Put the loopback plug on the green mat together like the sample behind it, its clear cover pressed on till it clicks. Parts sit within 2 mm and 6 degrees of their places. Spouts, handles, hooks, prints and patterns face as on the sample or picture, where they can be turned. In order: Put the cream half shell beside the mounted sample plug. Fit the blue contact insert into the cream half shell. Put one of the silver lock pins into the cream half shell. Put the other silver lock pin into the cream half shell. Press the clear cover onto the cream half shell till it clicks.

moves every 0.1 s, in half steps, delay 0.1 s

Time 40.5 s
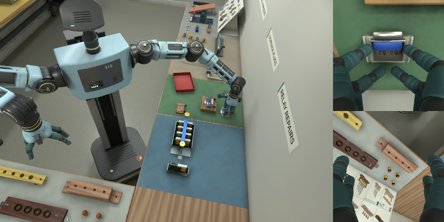C551 R397680349500600500588500548112t519434631i519566631m481566631r481434631e330627386 L608756459502600498519502598046t519530631i519468631m481486627r481514627e544673494

L462426498t500499500i500502500m500488502r500511502
L427426496500498498500r500507501
L395444496502498496500i500502500m500496501
Re502498500 L369468494502498496500e452480594
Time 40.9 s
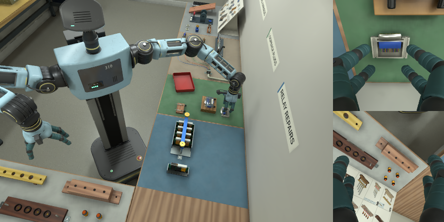C551 R398680349500600500588500548112t519434631i519566631m481566631r481434631e330627386 L603746459502600498519502598051t519533631i519466631m481469630r481530630e542669502

L358484494500500496500
L352496492500500496500r500501500
L352500492500500496500
L352500492500498496500
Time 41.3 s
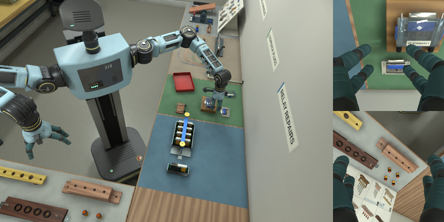C551 R397680349500600500588500548112t519434631i519566631m481566631r481434631e330626386 L582742458506600499519500598050t519533631i519467631m481468631r481532631e534665517

L352500492e459490549
L359506496500498498500
L371514494
L395528496500500498500
